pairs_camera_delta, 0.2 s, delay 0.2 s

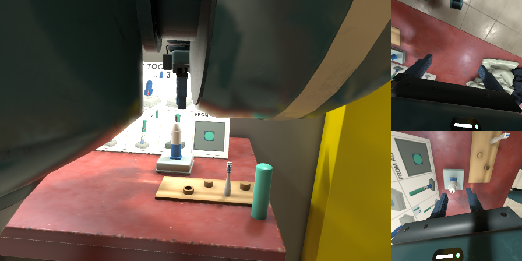R -36 -70 664, -3 96 28, 13 28 -95, 44. L -394 -137 453, -3 96 28, -100 -1 -7, 110. Base. Camera 301, 3 -96 -28

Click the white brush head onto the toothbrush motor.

R: position x=+58 y=+36 z=-63 rotation rx=+0.8 ry=-33.6 rz=-9.3 | L: position x=+0 y=+0 z=+0 | base forward=+0 left=+0 turn_left=+0.0
